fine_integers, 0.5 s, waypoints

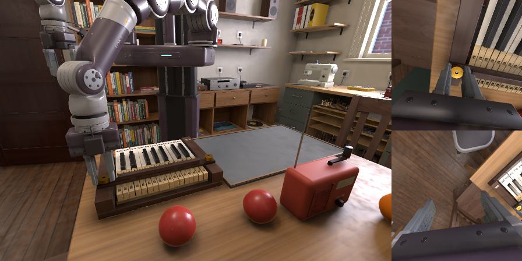R 347 -221 296, 0 0 -100, 0 100 0, 94. L 571 83 81, 1 1 -100, -66 75 1, 24. Base. Camera 861 391 341, -90 -25 -36, -27 96 1
34704,-22060,29591,3,-31397,13,9400,57098,8270,8095,-10967,29340,147,2432,0,0,0

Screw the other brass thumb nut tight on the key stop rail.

34736,-22116,29566,11,-31409,17,9400,57138,8253,8147,5174,31064,205,1950,20,22,-13
